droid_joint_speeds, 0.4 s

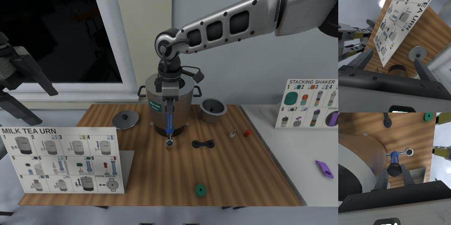R joints 119 8 -119 88 -58 69 155, 436 1 296, 0 0 -100, -100 -3 0, 34. L joints 141 74 -120 116 -69 102 -28, 344 332 390, 0 0 -100, 94 35 0, 110. Torso joints 467. Base. Head 0 45. Camera 121 1 583, 71 1 -71, 1 -100 0

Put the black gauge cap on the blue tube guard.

[0.00, 0.00, 0.00, -0.01, 0.00, 0.00, 0.00, 0.56, 0.00, 0.00, 0.00, 0.00, 0.00, 0.00, 0.00, 0.00, 0.000, 0.000, 0.000, 0.000, 0.00, 0.00]
